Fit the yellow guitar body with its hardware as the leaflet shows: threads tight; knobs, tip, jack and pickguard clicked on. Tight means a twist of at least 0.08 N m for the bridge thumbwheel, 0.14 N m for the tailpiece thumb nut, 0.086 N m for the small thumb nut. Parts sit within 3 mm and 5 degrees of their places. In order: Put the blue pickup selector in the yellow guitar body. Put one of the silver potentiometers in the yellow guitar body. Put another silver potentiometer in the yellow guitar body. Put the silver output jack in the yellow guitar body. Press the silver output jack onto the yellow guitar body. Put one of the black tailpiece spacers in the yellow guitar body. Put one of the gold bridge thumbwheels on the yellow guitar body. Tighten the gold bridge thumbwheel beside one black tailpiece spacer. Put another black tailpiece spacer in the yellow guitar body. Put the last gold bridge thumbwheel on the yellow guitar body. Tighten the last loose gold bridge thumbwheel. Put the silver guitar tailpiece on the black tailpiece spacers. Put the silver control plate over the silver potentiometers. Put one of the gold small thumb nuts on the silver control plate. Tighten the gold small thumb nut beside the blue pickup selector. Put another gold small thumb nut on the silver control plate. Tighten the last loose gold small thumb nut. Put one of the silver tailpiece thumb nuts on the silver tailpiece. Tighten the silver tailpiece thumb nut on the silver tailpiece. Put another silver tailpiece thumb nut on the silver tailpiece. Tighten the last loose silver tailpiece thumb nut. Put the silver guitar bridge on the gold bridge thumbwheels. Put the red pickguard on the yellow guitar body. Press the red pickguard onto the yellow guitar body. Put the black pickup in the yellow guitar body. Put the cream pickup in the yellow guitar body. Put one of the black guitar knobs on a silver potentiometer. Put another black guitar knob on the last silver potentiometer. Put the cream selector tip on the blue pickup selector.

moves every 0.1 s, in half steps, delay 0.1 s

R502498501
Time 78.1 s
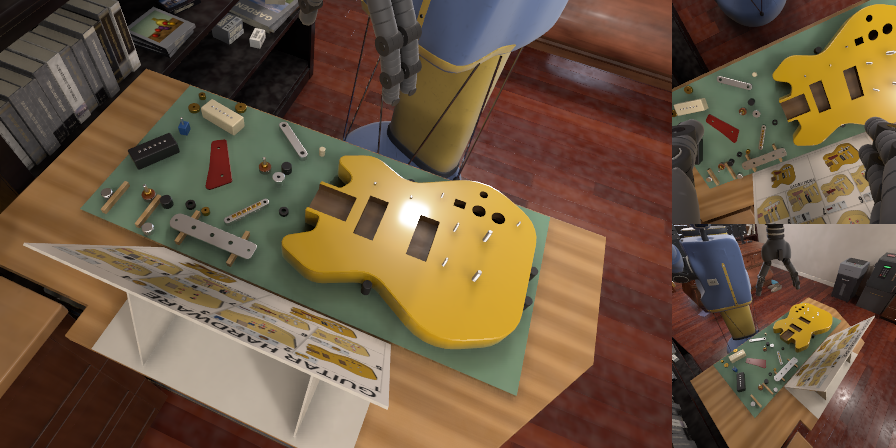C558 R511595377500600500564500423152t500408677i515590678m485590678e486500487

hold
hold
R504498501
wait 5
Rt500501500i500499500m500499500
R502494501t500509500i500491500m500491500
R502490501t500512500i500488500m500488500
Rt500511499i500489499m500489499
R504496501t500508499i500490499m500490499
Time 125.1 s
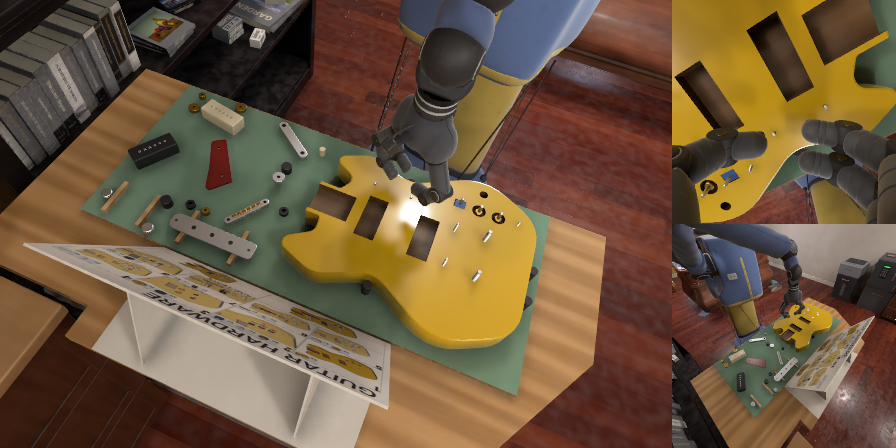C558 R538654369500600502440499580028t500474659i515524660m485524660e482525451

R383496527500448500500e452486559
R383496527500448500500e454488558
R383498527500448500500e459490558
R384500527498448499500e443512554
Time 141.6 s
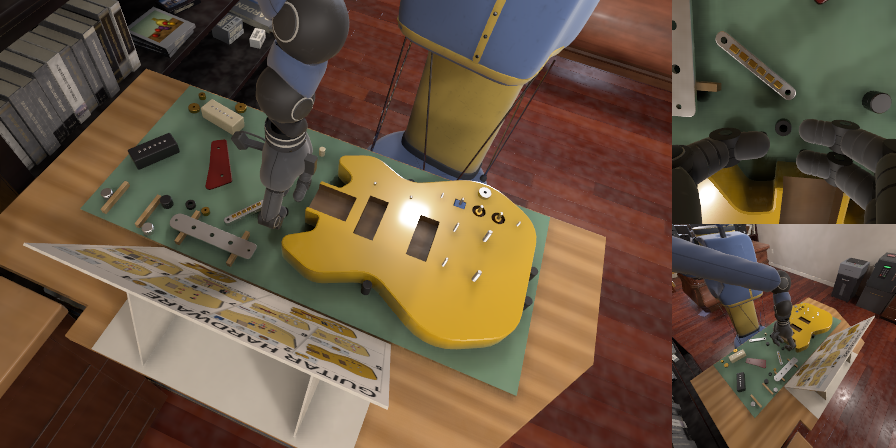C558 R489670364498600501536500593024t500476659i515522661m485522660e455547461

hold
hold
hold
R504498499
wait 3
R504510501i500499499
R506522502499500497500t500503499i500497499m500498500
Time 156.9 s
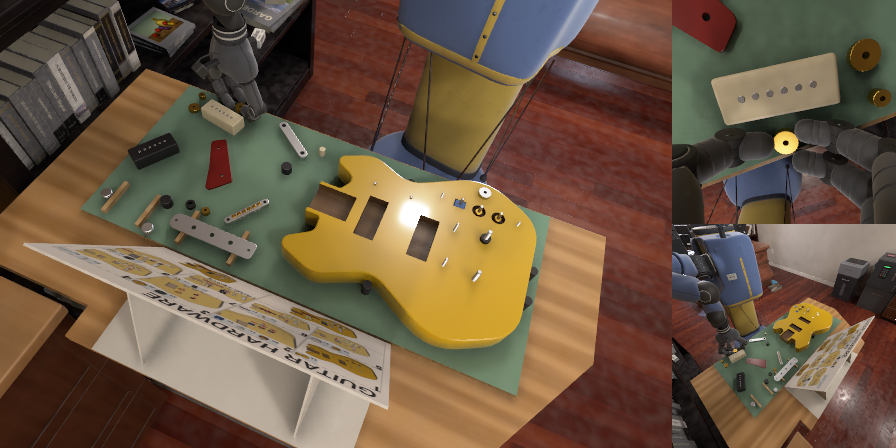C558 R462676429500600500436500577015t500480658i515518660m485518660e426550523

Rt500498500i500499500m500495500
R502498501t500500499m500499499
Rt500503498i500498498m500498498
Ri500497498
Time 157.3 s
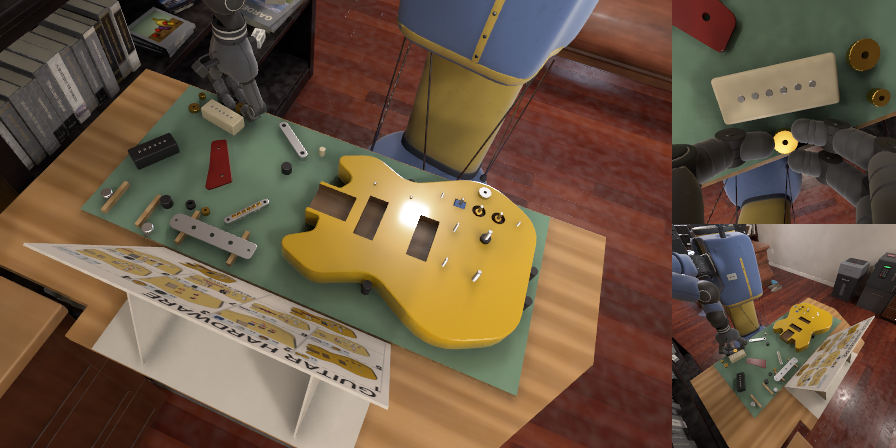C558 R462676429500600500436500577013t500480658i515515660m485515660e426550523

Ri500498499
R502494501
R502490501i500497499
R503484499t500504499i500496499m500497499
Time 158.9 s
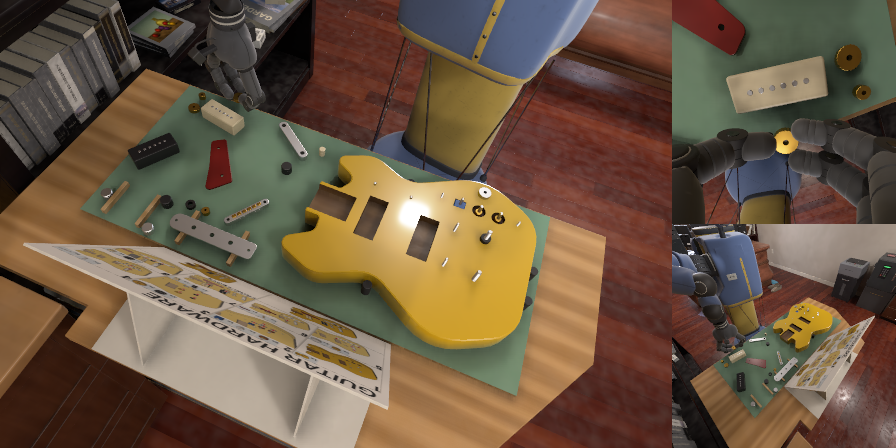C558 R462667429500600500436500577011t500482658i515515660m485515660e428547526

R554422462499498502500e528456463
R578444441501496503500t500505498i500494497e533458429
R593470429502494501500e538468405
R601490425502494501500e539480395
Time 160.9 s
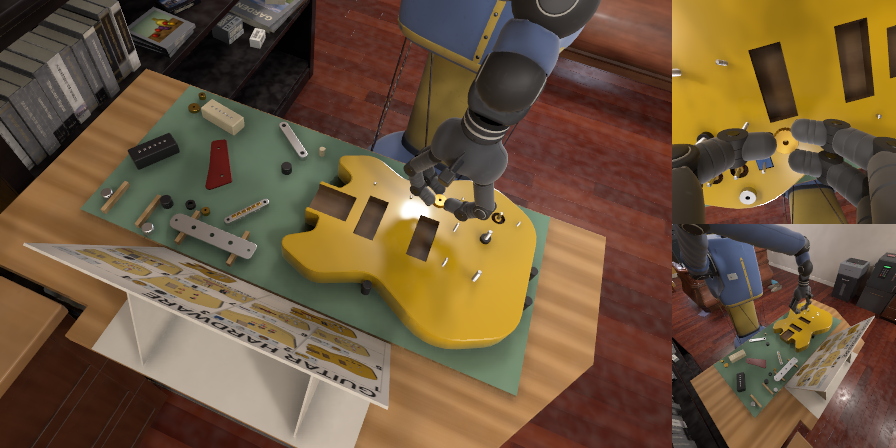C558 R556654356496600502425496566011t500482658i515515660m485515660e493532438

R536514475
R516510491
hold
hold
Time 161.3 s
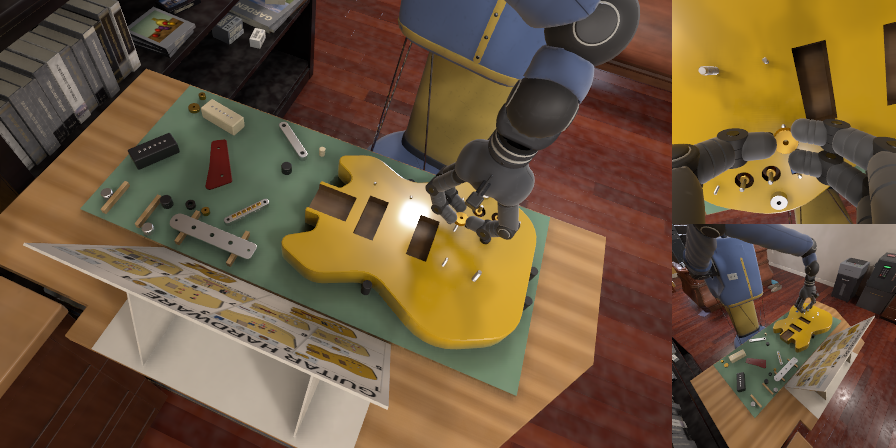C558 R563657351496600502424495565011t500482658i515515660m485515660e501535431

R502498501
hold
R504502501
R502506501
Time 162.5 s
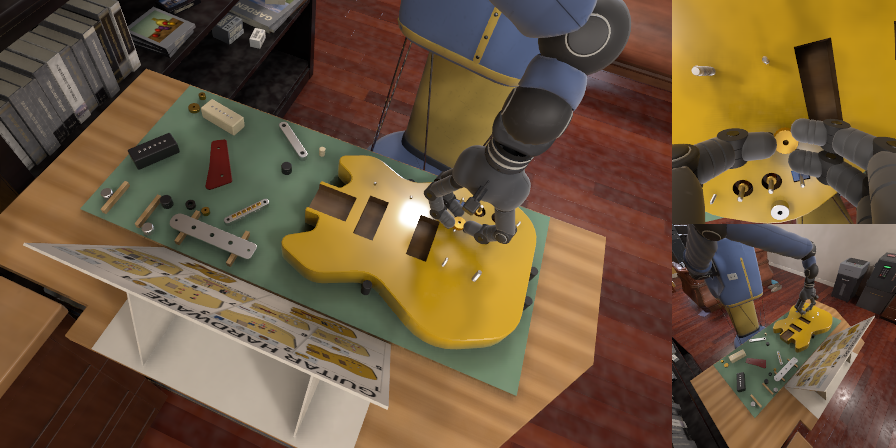C558 R563660351496600501424496565011t500482658i515515660m485515660e501537430

R502508501
R502508501
R502508501
R502510501
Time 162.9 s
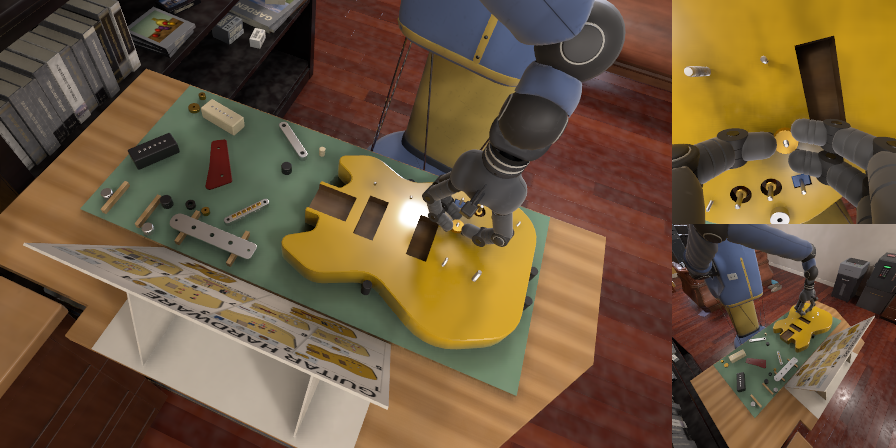C558 R563663351496600502424496565011t500482658i515515660m485515660e501539430

R502508501
R502508501
hold
hold
R502500501498520499500
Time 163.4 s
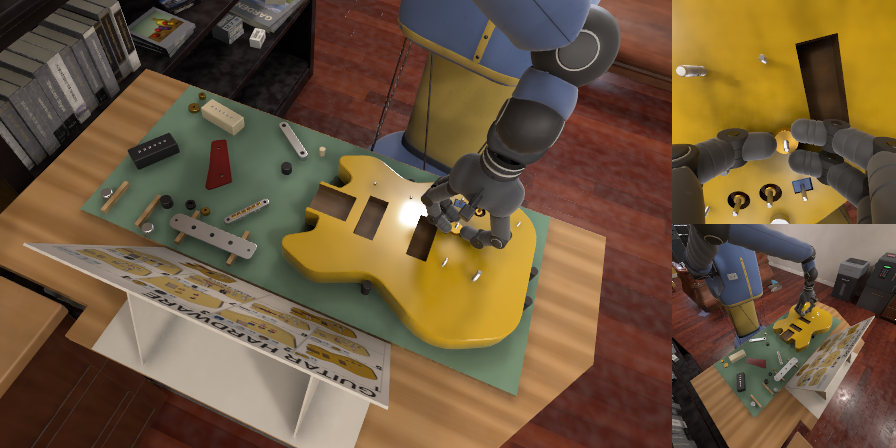C558 R563664351496600501424496565011t500482658i515515660m485515660e500540429

R502498501496542499500
R500498500495568496500e473528497
R500498500495590496500
R500500500497600497500
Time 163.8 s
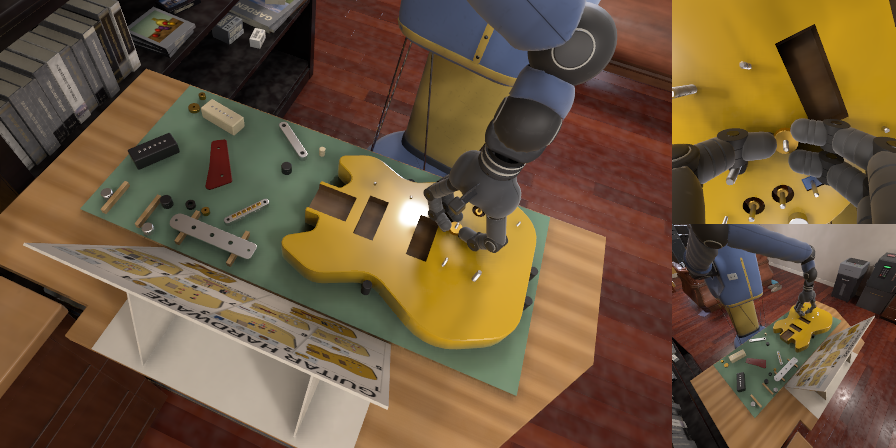C558 R563664351497600500445498584011t500482658i515515660m485515660e497543429

R500500500497600497500
R502500501499600497500e477538494
R502500501499602497500
R502500501500600500500
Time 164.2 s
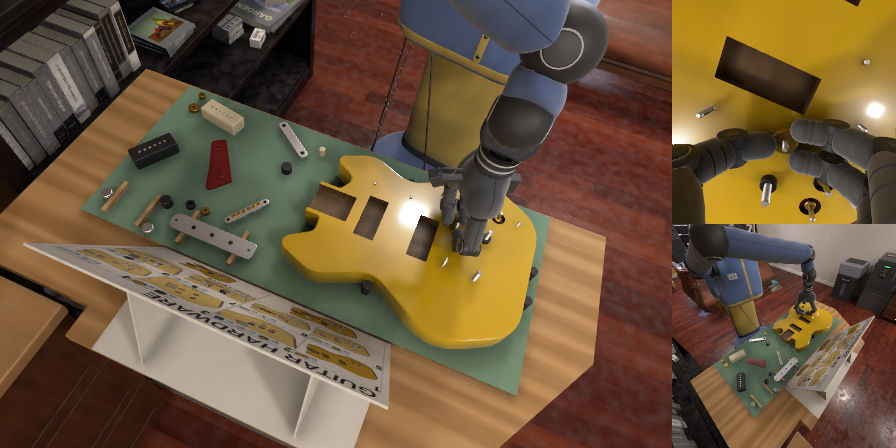C558 R563664351500600499515501599011t500482659i515515660m485515660e490551428

R502500501500600500500
R502500501500600500500
R502500501498600499500e487532493
R502500501498578499500
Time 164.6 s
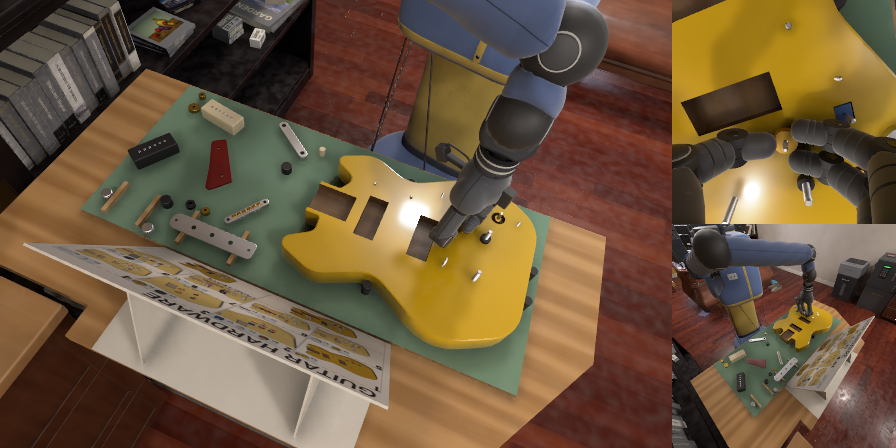C558 R563664351499600500578501563011t500482658i515515660m485515660e487558426

R502500501500540500500
hold
hold
R502498501500496500500t500503499i500495497m500496498e504492501
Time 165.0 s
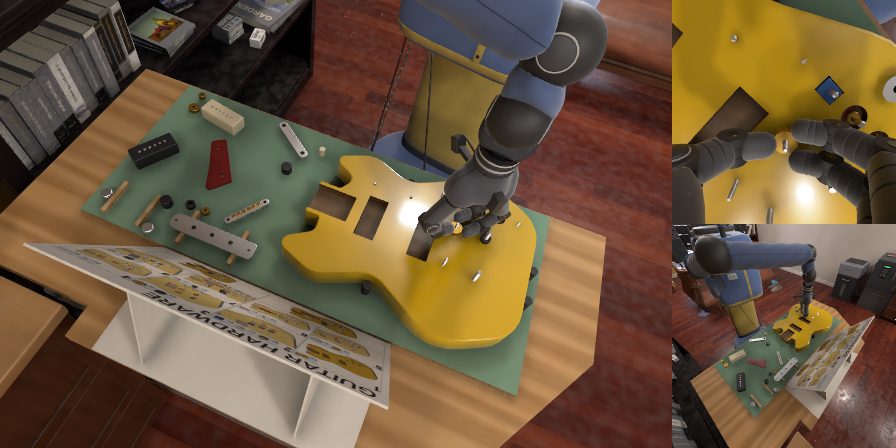C558 R562664351500600499595501531011t500482658i515515660m485515660e486561426

R504498501500490500500t500501499i500498499m500499499e511472506
R504496501500464500500t500499500i500501500m500501500e516456510
R502492501500436500500t500498500i500502500m500503500
R503492499500420500500t500498500i500503500
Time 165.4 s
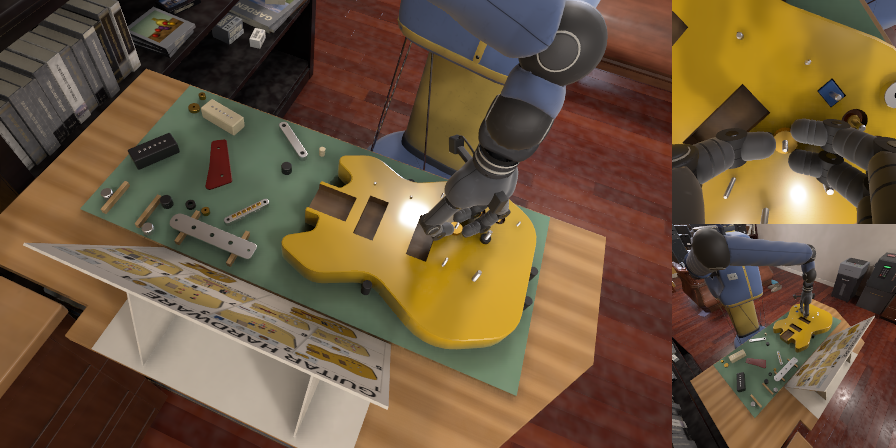C558 R563664351500600500593500536011t500481658i515515660m485515660e488555427

R503494499500410500500i500503500m500503500
R504494499500404500500e519466507
R504496501499400502500
R504494501499398502500i500501500
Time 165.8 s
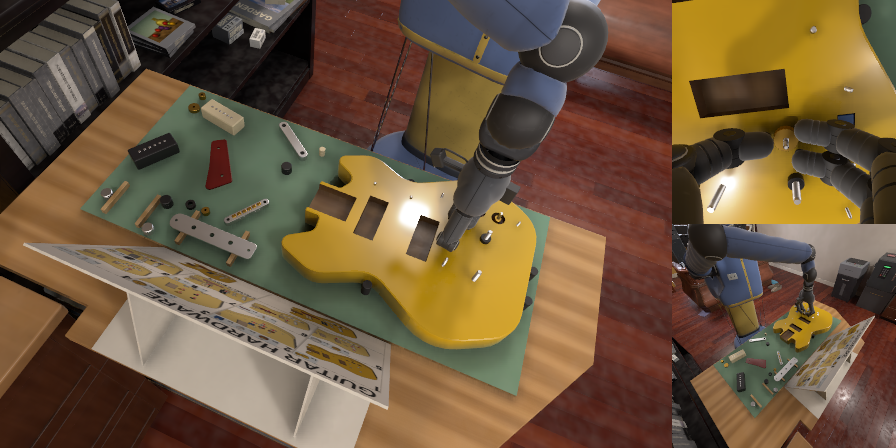C558 R563663351500600500548500588017t500479658i515518660m485519660e491548429

R504498501500398500500
R502500501500398500500e523468506
R502502501500396500500
R504502501500396500500
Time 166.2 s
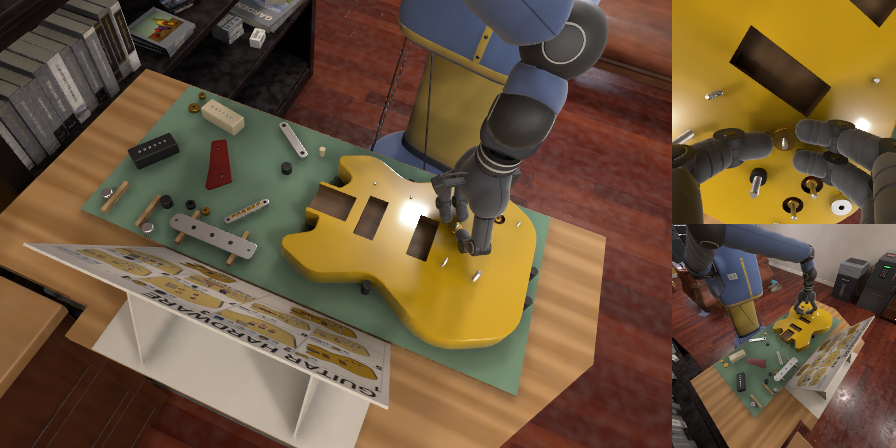C558 R563663351500600500475500597018t500479658i515519660m485519660e496541431

R502502501500408500500
R502502501500446500500
R502498501500482500500
hold
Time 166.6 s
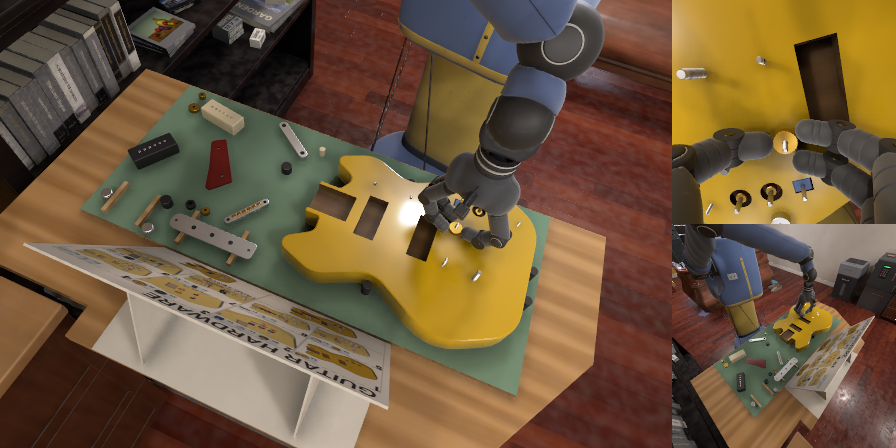C558 R563664351500600500425500566018t500479658i515519660m485519660e500535432

hold
R503500503t500505500i500495500m500495500
R503500503499502502500
R503498503t500500501i500495500m500495500
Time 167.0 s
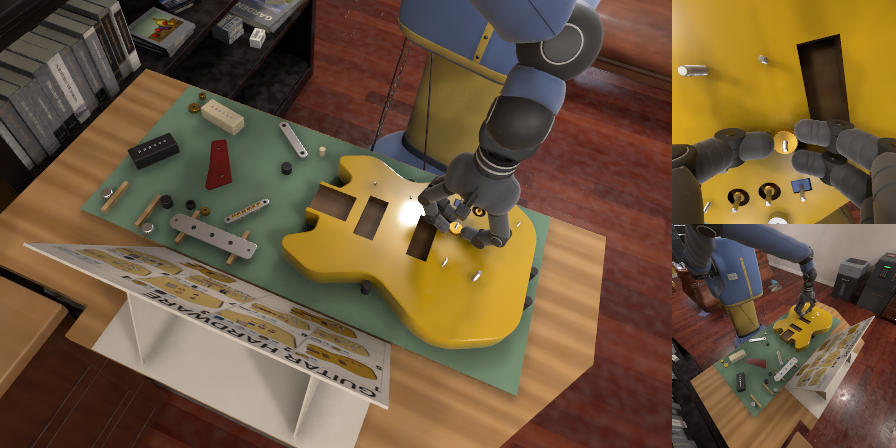C558 R563664351500600500423500564014t500480659i515517660m485517660e500535432

R503498503500504500500t500499500i500495500m500499500
R502500505i500495500m500500499
R505500504500504500500i500495499
R505500504500512500500i500494500
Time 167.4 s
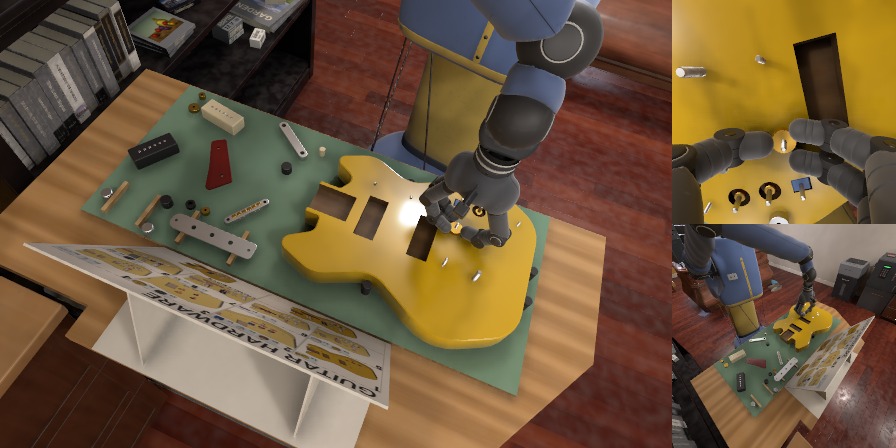C558 R563664351500600500425500566013t500479659i515513661m485516660e500535432

R506500502500528500500e496510494
R506500502500558500500i500494499
R506502502500588500500t500505498i500498498m500498499
R508502503498602499500i500498497
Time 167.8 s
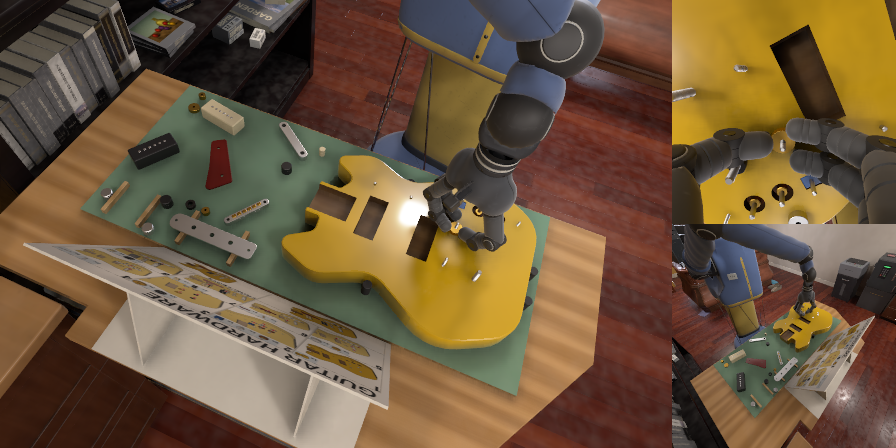C558 R563664351500600499448500585012t500479659i515511661m485516660e498536432

R508502503498606499500t500505498i500498498m500497499e477544488
R506502502501606498500i500497498e481542487
R506502502501604498500t500505498i500496498m500497499
R506502502500606500500m500496499
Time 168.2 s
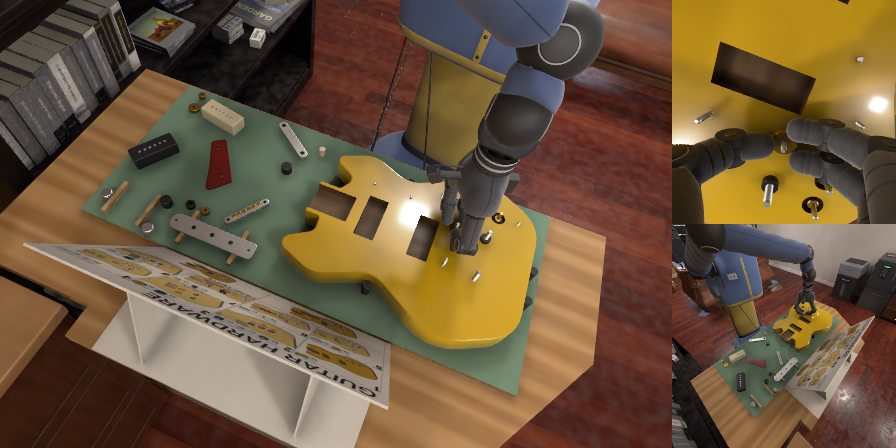C558 R563664351500600499521501598011t500480659i515511660m485516660e493544430

R506502502500606500500
R506502502501606498500t500506497i500495497m500496498e485540488
R504502501501602498500
R504502501500582500500t500507497m500495498
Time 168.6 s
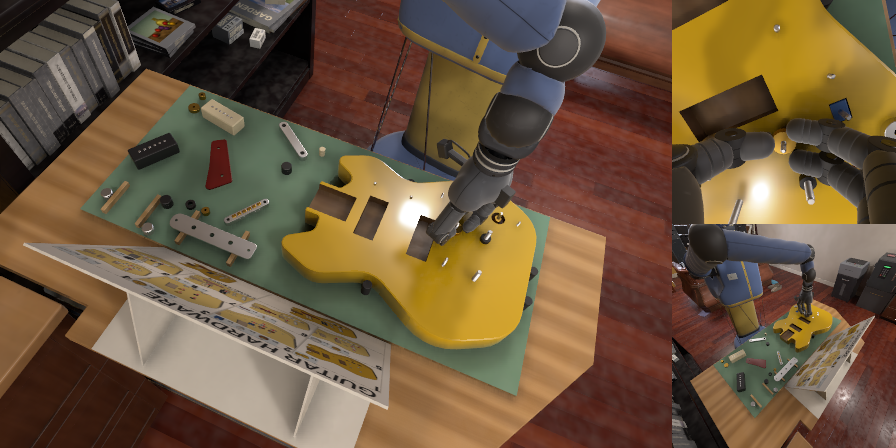C558 R563664351500600499582501557011t500480659i515511660m485516660e489552428

R504502501500546500500
Rt500508496i500494497m500494497
hold
hold
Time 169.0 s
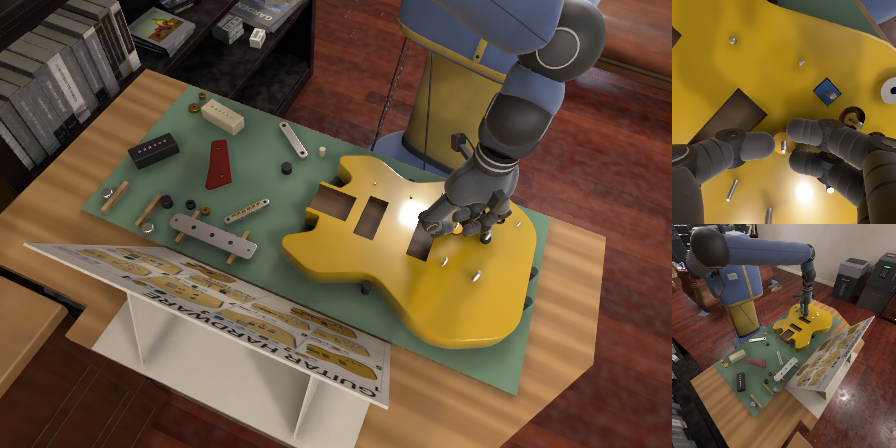C558 R563664351500600499595500531011t500480658i515511660m485516660e487556427

R504500501502498501500t500505498i500496498m500497498e509492499
R503498499502492501500t500501500i500499500m500499500e516474503
R503496499500466500500t500498500i500501500m500501500e521460507
R503496499500438500500t500497500i500503500m500503500
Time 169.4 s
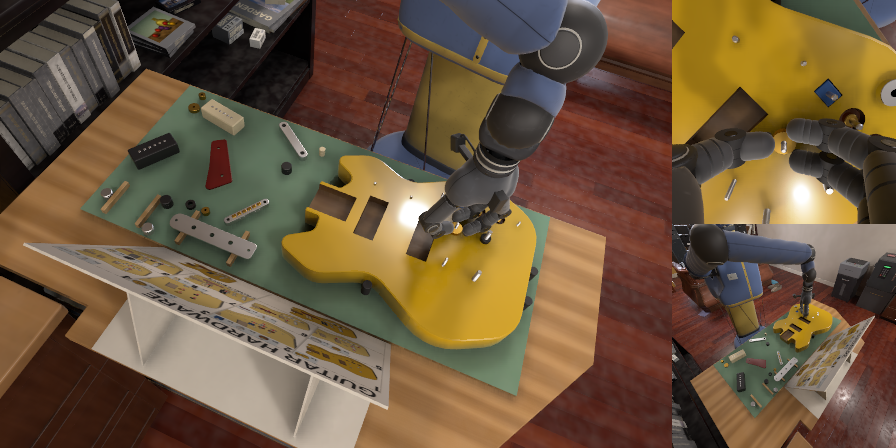C558 R563664351500600500593500536011t500480659i515512660m485516660e489553428

R503494499500420500500t500496500i500504500m500504500
R503494499502410501500t500499500m500502500e521466505
R503494499501404503500t500501500i500505500
R504494499500406500500t500502500
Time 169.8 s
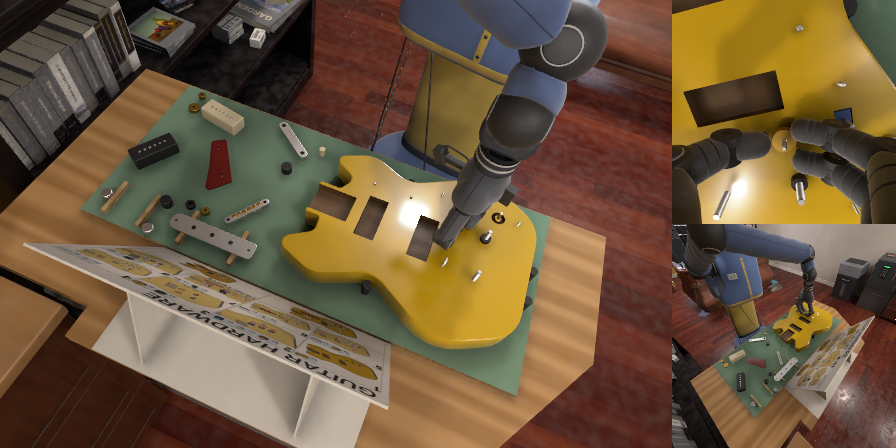C558 R563663351500600500557500582017t500477659i515515660m485519660e493545429

R504496499500412500500
R500498500500412500500e511486504
R502500501500406500500
R502502501500400500500
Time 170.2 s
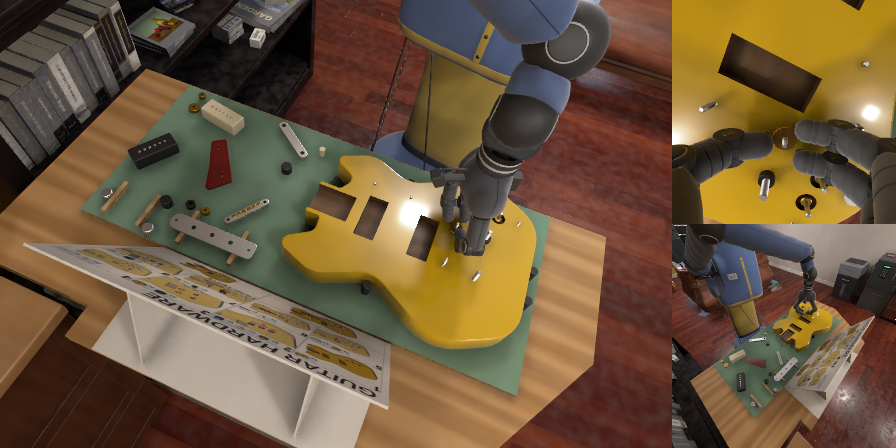C558 R563663351500600500494500600018t500479659i515519660m485519660e497539431

R504502501500396500500
R503504503500398500500e530468506
R502502501500426500500
R502500501500468500500
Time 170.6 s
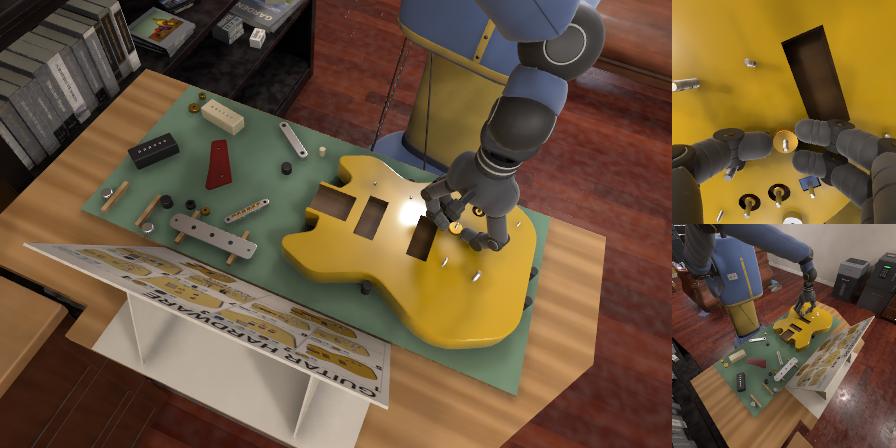C558 R563664351499600500429499570018t500479659i515519660m485519660e503533432

hold
R502498501500500500500
hold
Rt500502500i500498499m500499500
R503498503t500506500i500494500m500495500
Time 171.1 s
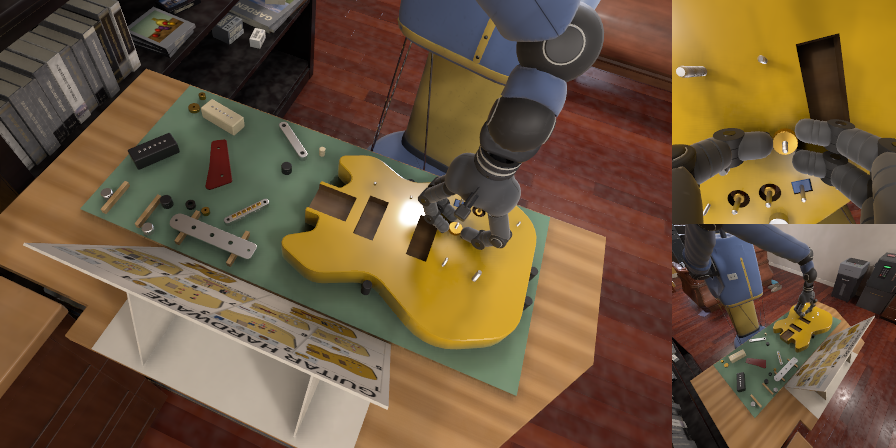C558 R563664351499600500424499565018t500479659i515519660m485519660e504531433

R503498503500502500500i500495500
Rt500499500i500495500m500495500
R503500503498502499500i500500499m500499500
R503500503498502499500t500503498i500497498m500499499
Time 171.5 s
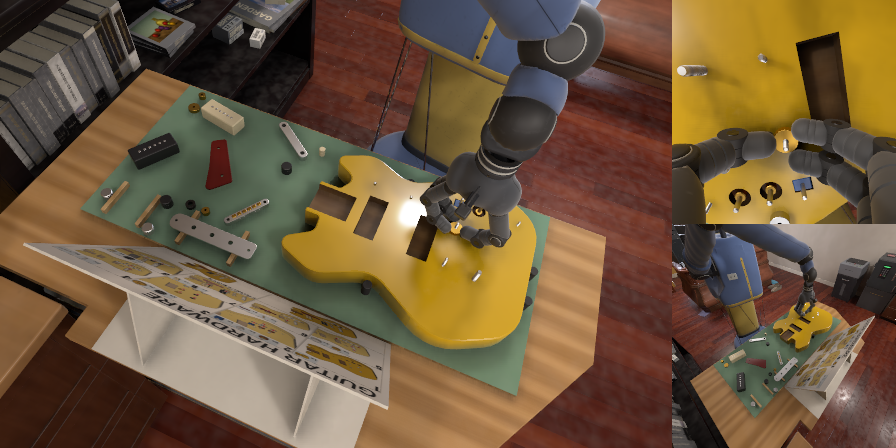C558 R563664351499600500424499565012t500481659i515515661m485515660e504531433

R503500503t500507497i500496498m500497498
R503498503500510500500t500509496i500494497m500495497
R503498503500522500500t500508496
R503500503500550500500
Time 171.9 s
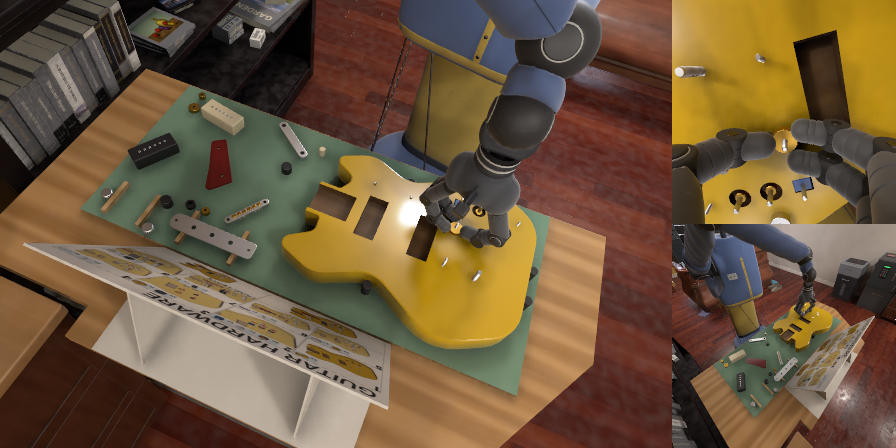C558 R563664351500600499426500568011t500481659i515515660m485514660e503531433

R503500503500580500500
R503500503500598500500
R503500503501604498500e472542488
R503500503500604500500
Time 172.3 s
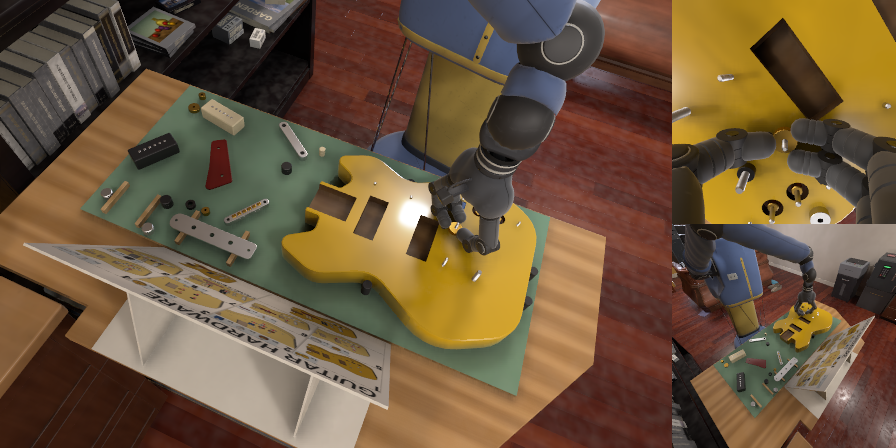C558 R563664351500600500469500595011t500481659i515515660m485514660e498537431

R502498505500604500500
R502498505500606500500
R501500504500606500500e476542489
R502500505500606500500
